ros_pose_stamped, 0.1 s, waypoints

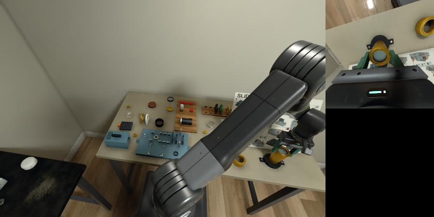R 361 -497 102, -1 -1 -100, 14 99 -1, 59. Base. Camera -88 11 751, 70 12 -70, 17 -99 0
pose: {position: {x: 0.3614, y: -0.4970, z: 0.1020}, orientation: {x: -0.072, y: -0.997, z: 0.004, w: 0.004}}
gripper: {position: 0.0586}
base: {forward: 0.0000, left: 0.0000, turn_left: 0.000}

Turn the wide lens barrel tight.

pose: {position: {x: 0.3607, y: -0.4970, z: 0.1026}, orientation: {x: -0.392, y: -0.920, z: 0.006, w: 0.004}}
gripper: {position: 0.0487}
base: {forward: 0.0000, left: 0.0007, turn_left: 0.000}
